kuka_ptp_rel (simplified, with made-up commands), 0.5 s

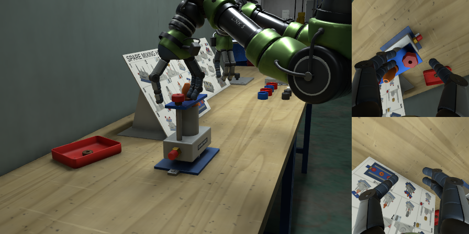R joints -9 18 96 -25 -82 -143, 615 -184 173, 0 0 -100, -86 52 0, 51, tips 0 -35 146, 12 33 147, -12 33 147. L joints -9 1 120 -40 -106 -120, 465 231 191, 0 -1 -100, 38 93 -1, 69, tips 0 49 145, 12 -37 147, -12 -38 147. Torso joints 719. Base. Camera -89 862 365, 64 -72 -26, -75 -66 -3

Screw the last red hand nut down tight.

R: GRIP(51.4)
L: PTP_REL {A1 0.04, A2 0.28, A3 -0.27, A4 -0.25, A5 -0.47, A6 0.18}
L: GRIP(61.2)
L: SET_index({index_x 0.0, index_y 6.8, index_z 0.1})
L: SET_middle({middle_x 0.0, middle_y 6.8, middle_z 0.1})
